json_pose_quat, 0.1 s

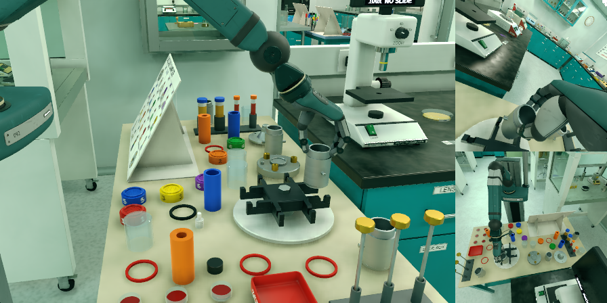R 748 54 163, 1 12 -99, 99 -11 0, 40, tips 15 20 125, 21 75 126, 4 74 125. Base. Camera 554 -738 485, 0 92 -39, 100 0 0
{"arm": {"position": [0.748, 0.054, 0.163], "rotation": [0.040, -0.744, -0.665, -0.045], "gripper": 0.040, "thumb": [0.015, 0.020, 0.125], "index": [0.021, 0.075, 0.126], "middle": [0.004, 0.074, 0.125]}, "base": [0.000, 0.000, 0.000]}

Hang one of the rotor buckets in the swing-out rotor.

{"arm": {"position": [0.750, 0.056, 0.162], "rotation": [0.038, -0.745, -0.665, -0.049], "gripper": 0.025, "thumb": [0.017, 0.039, 0.121], "index": [0.021, 0.061, 0.123], "middle": [0.004, 0.069, 0.124]}}
